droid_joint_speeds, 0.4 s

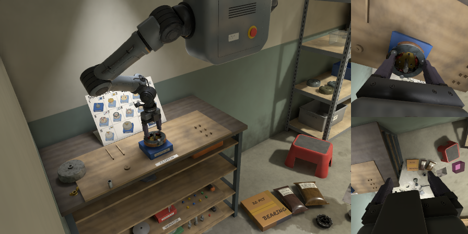R joints -46 124 18 98 -55 18 123, 453 -485 380, 0 0 -100, 0 -100 0, 94. L joints 34 54 -80 111 -62 -42 -37, 270 244 121, 0 0 -100, 16 -99 0, 74. Torso joints 670. Base. Camera -834 756 899, 74 -44 -50, -54 -84 -7

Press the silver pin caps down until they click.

[0.00, 0.00, 0.00, 0.00, 0.00, 0.00, 0.00, 0.00, 0.04, 0.00, -0.03, -0.04, 0.03, 0.04, -0.32, 0.22, 0.000, 0.000, 0.000, 0.000]
